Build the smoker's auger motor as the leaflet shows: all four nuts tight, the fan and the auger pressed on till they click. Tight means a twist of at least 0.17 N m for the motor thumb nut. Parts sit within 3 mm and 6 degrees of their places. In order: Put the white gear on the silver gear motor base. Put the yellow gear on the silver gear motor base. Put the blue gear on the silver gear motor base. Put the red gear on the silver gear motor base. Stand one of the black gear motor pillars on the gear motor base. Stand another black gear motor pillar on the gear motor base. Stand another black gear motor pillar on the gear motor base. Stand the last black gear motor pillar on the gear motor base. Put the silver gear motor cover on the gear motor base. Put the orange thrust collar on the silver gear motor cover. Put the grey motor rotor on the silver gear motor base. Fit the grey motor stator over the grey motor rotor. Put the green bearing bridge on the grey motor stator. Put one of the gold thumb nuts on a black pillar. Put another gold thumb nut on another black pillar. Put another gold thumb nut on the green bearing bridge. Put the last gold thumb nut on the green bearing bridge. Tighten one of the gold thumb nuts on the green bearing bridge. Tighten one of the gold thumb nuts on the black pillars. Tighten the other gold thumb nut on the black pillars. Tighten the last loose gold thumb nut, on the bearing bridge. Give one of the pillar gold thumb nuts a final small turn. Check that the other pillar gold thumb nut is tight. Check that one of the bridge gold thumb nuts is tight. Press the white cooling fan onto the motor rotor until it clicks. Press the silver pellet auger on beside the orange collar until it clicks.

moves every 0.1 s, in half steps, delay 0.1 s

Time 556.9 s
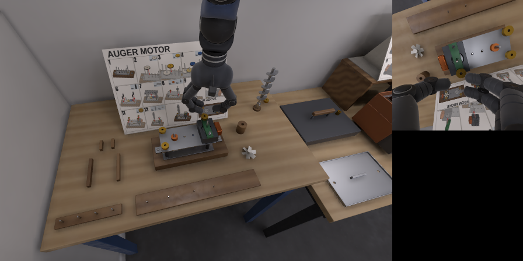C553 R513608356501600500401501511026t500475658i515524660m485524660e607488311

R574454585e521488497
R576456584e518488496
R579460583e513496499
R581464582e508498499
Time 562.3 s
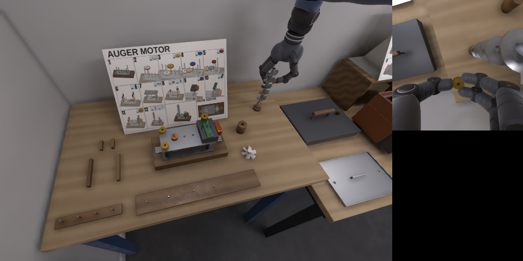C553 R585620411500600500400500506011t500481658i515516660m485512660e631505313

R462384456499490498500i500495497
R447406427499490498500m500494497
R434434407499490498500i500495498e515446484
R424460396498490501500e509454487
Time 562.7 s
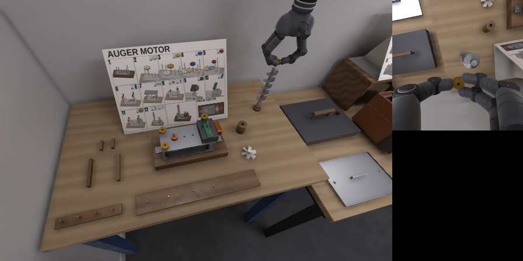C553 R577596403500600501400500499010t500481658i515516660m485512660e634489309

R420482391498488501500e505470491
R420498391497488499500e500490496
R418508392497490499500e492500501
R416516393496490502500e485506505
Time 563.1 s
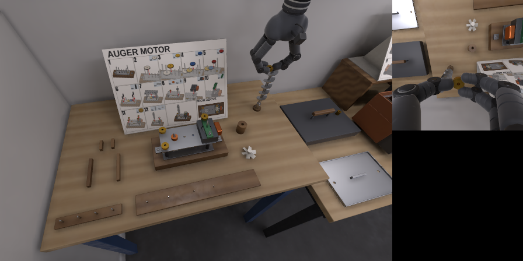C553 R560591381501600501400501490010t500481658i515516660m485512660e637480306

R413524395496490502500e477510508
R414530396498490501500e466514511
R411534400498490501500e457518513
R408538403498492501500e449522514
